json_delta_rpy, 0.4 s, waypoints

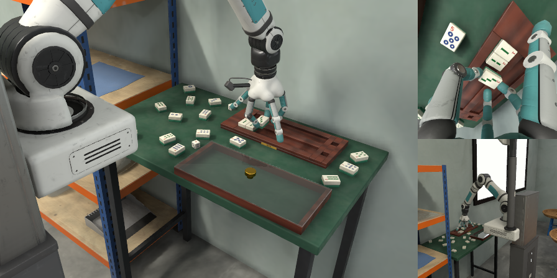R 651 -56 56, 12 1 -99, 96 -24 12, 39, tips 0 -28 146, 107 -34 135, 17 23 146, -15 21 146, -107 -35 134. Base. Camera -209 -632 612, 63 58 -52, 68 -73 1

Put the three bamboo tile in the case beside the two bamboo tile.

{"arm": {"position": {"x": 0.0, "y": 0.0, "z": -12.0}, "rotation": {"roll": -0.2, "pitch": 0.8, "yaw": 0.2}, "grip": 0.23, "thumb": {"thumb_x": 0.0, "thumb_y": 1.2, "thumb_z": 0.3}, "index": {"index_x": 2.9, "index_y": -1.2, "index_z": -3.5}, "middle": {"middle_x": -0.6, "middle_y": -1.4, "middle_z": -0.9}, "ring": {"ring_x": -0.2, "ring_y": 0.3, "ring_z": -0.8}, "little": {"little_x": -0.1, "little_y": -0.2, "little_z": -0.3}}, "base": {"forward": 0.2, "left": 0.2, "turn_left": 0.0}}
